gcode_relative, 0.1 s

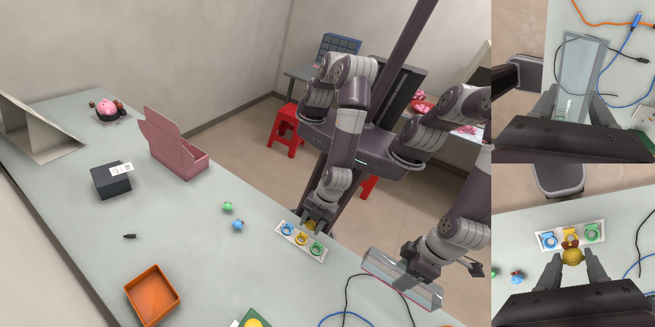R 422 38 112, 4 0 -100, -1 100 0, 43. L 429 306 152, 0 0 -100, 100 2 0, 58. Base. Camera 941 71 739, -64 -40 -66, -60 79 12

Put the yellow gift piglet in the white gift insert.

T1 G91 G1 X-0.7 Y-1.1 Z-11.0 A0.0 B0.0 C0.0 S40.3
T2 G91 G1 X0.0 Y0.0 Z0.0 A0.0 B0.0 C0.0 S48.4
